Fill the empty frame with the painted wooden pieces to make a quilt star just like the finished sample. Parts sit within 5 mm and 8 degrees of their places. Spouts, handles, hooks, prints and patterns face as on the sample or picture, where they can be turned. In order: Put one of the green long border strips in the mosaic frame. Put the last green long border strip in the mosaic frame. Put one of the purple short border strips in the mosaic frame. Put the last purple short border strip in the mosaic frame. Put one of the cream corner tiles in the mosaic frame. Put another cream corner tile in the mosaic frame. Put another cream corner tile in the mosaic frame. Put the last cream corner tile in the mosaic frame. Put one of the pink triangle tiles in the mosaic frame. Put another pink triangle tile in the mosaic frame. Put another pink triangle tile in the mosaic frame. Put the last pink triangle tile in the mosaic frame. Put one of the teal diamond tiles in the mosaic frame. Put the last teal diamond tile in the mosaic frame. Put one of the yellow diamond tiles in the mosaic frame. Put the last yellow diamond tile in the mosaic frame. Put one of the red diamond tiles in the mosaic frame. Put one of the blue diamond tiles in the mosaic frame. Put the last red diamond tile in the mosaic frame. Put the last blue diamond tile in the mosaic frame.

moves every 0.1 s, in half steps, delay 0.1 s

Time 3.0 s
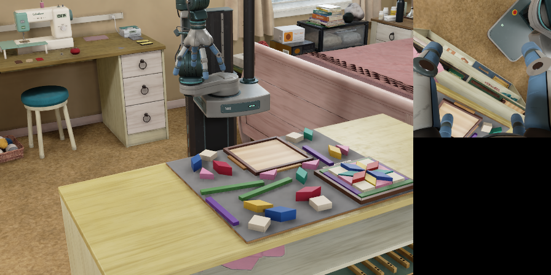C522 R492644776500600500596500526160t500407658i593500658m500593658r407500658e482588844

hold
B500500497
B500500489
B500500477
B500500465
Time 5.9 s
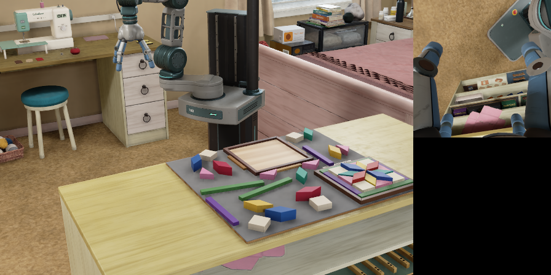C522 R422644808500600500586500449160t500407658i593500658m500593658r407500658e465588863

B560500500
B565500501
B567500501
B568500501
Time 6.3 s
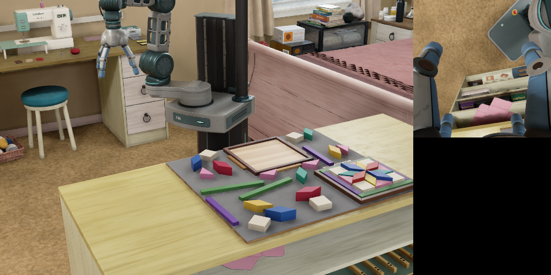C522 R408644784500600500586500449160t500407658i593500658m500593658r407500658e452588841

B567500500
B565500500
B561500501
B555500501
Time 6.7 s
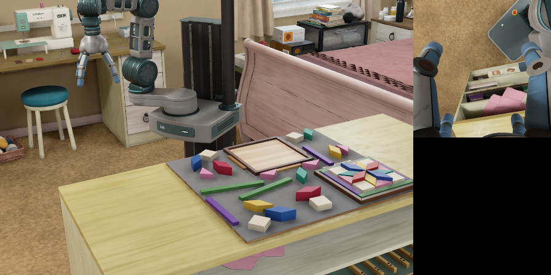C522 R394644759500600500586500449160t500407658i593500658m500593658r407500658e437588816

B548500501
B541500500
B532500500
B522500500
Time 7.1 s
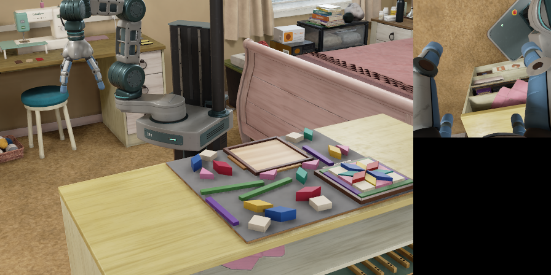C522 R383644742500600500586500449160t500407658i593500658m500593658r407500658e426588797

B511500500
B503500501
B500500505
B500500509
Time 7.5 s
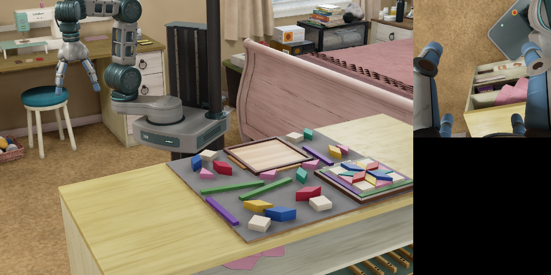C522 R381644738500600500586500449160t500407658i593500658m500593658r407500658e423588792

B500500508
B496500499
B491500498
B492500496
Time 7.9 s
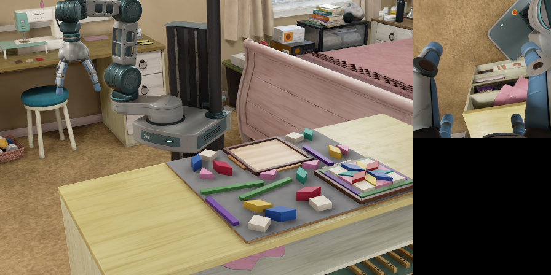C522 R382644738500600500586500450160t500407658i593500658m500593658r407500658e423588792

hold
hold
hold
hold
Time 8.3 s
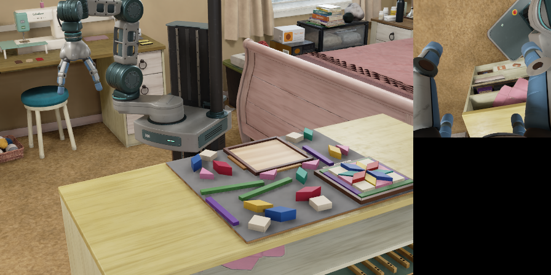C522 R383644740500600500586500449160t500407658i593500658m500593658r407500658e424588794

hold
hold
hold
hold
hold
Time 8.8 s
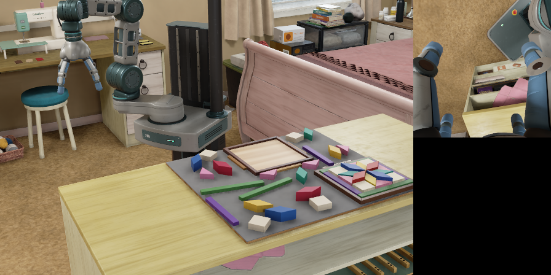C522 R383644740500600500586500449160t500407658i593500658m500593658r407500658e424588794

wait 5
B500500502
B497500513
B493500532
B490500550
R502498498 B488499559
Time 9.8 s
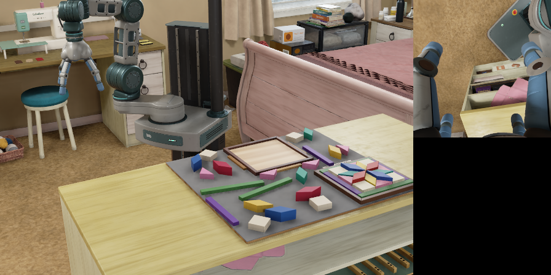C522 R385644738500600500588500453160t500407658i593500658m500593658r407500658e425588794

R502500498 B488499559
B489499552
B492500538
R498500500 B496500521
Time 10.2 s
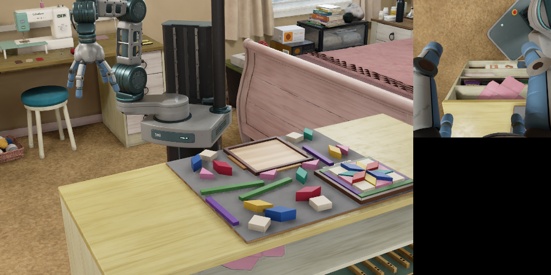C522 R398644730500600500595500469160t500407658i593500658m500593658r407500658e427588791

B499500509
R498500500 B502500510
B503500522
R500500498 B505500537
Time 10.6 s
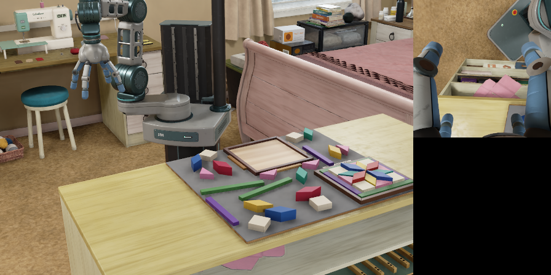C522 R402644727500600500596500473160t500407658i593500658m500593658r407500658e428588790

R502500498 B506500549
B507500557
B508500564
B509500570
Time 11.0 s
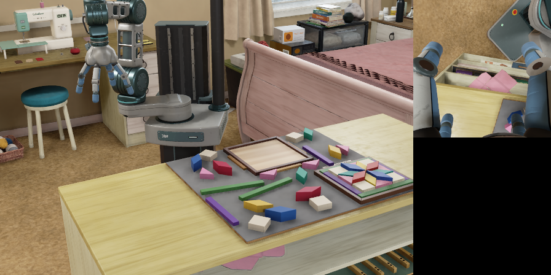C522 R411644716500600500599500486160t500407658i593500658m500593658r407500658e429588782

R502500498 B510501575
B510501578
B510501578
B510501576
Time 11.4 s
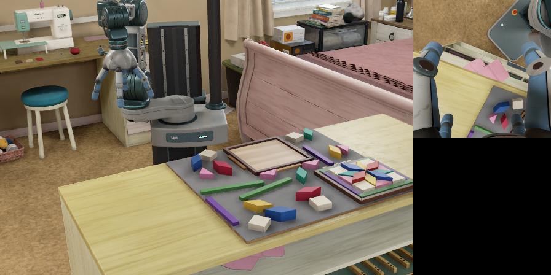C522 R430644702500600500600500509160t500407658i593500658m500593658r407500658e432588770

B509501573
B509501568
B508500561
R498500500 B507500552
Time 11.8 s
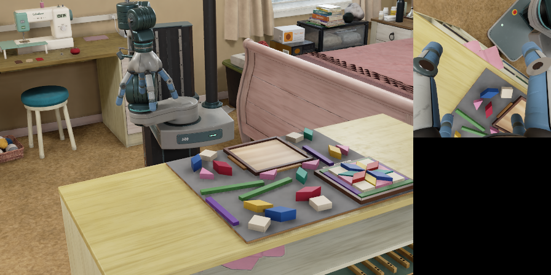C522 R452644692500600500595500530160t500407658i593500658m500593658r407500658e439588759

B505500542
B504500531
B503500519
hold
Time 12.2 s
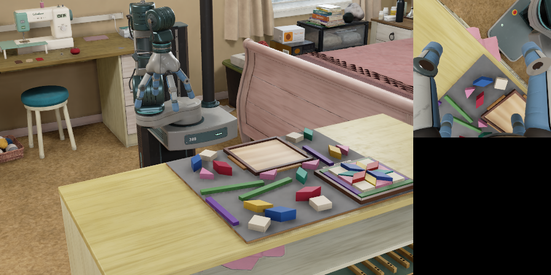C522 R465644688500600500590500543160t500407658i593500658m500593658r407500658e444588753

R498500500 B509500501
B521500499
B528500500
B523500500
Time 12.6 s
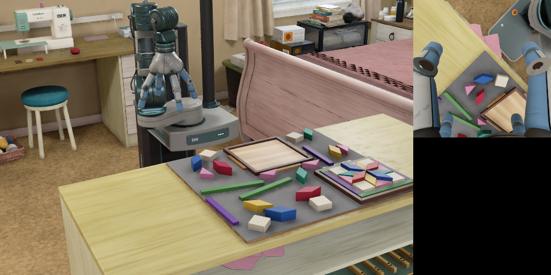C522 R468644685500600500590500544160t500407658i593500658m500593658r407500658e446588749

hold
hold
hold
hold
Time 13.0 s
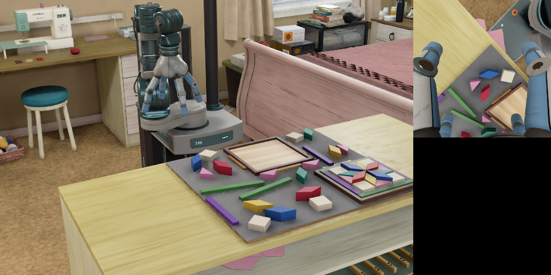C522 R471644679500600500590500544160t500407658i593500658m500593658r407500658e449588743

hold
hold
hold
hold
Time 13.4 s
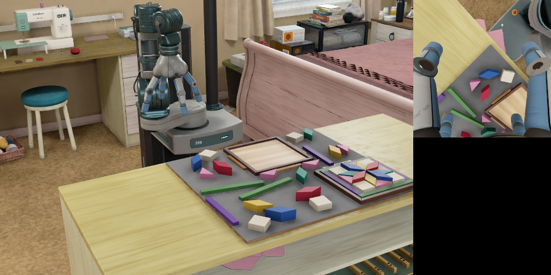C522 R471644679500600500590500544160t500407658i593500658m500593658r407500658e449588743

R500498500
R500486500e500486500
R500472500e502470500
R500460500e502460502
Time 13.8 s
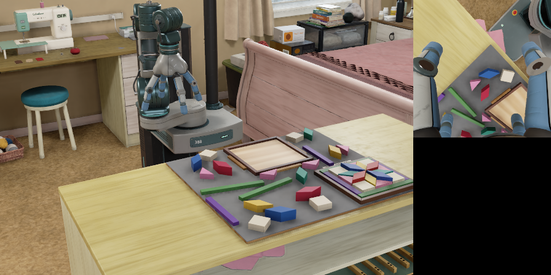C522 R471642679500600500590500544160t500407658i593500658m500593658r407500658e448587743

R500462500e500462500
R500474500e500474500
hold
hold
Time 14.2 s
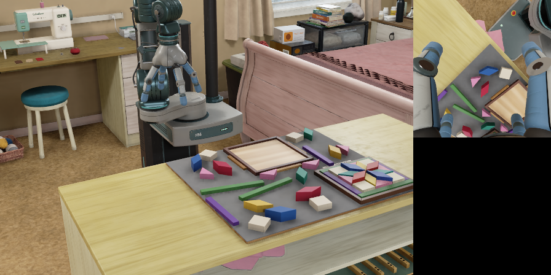C522 R471636679500600500590500544160t500407658i593500658m500593658r407500658e449580743

hold
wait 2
Ri505500498r495500498
Ri514500493r486500493
Ri520500489r480500489
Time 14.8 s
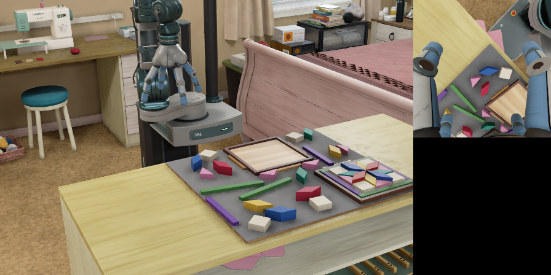C522 R471636679500600500590500544160t500407658i596500657m500593658r404500657e449580743

Ri520500488r480500488
Ri517500488r483500488
Ri512500490r488500490
hold
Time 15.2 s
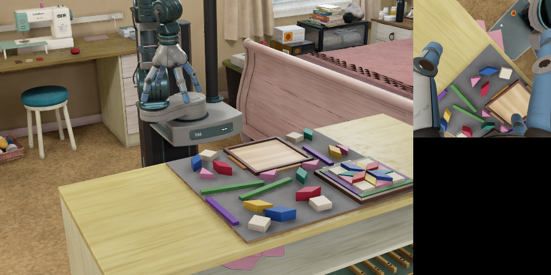C522 R471636679500600500590500544160t500407658i619500643m500593658r381500643e449580743

hold
R504502498500502500500t500504500m500496500r498500498
R510506495500506500500t500512500i501500499m500488500e527506508
R519512488500510500500t500512500e557514513
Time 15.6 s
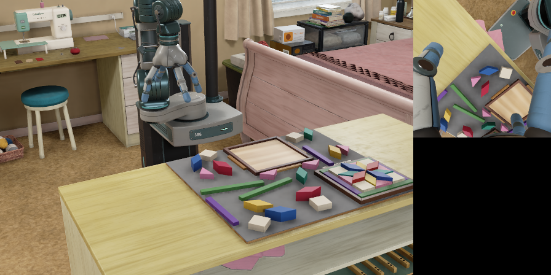C522 R471636679500600500590500543160t500410658i623500639m500591658r376500638e449580743

R531516481500516500500t500511499m500489499e589520513
R538518479500520502500t500511500m500490500e611520509
R544520478500522502500t500512500m500489500e606514501
R548522480500524502500t500512500m500488500e573504490
